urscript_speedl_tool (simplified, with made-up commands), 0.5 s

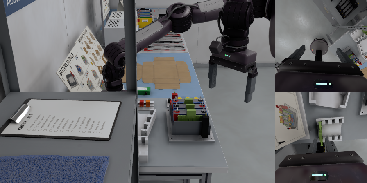R -99 666 1163, 0 100 0, 100 0 -2, 28. L 248 391 835, 0 100 0, -62 0 78, 110. Base. Camera 829, -1 42 91, 100 2 0

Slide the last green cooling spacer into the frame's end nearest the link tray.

right: speedl(in_tool([-0.001, -0.003, 0.084, 0.01, -0.02, 0.00]), a=5)
right: rq_move(191)
left: speedl(in_tool([0.001, 0.000, 0.000, 0.00, 0.00, 0.00]), a=5)
left: rq_move(0)
set_base([0.000, 0.000, 0.000])
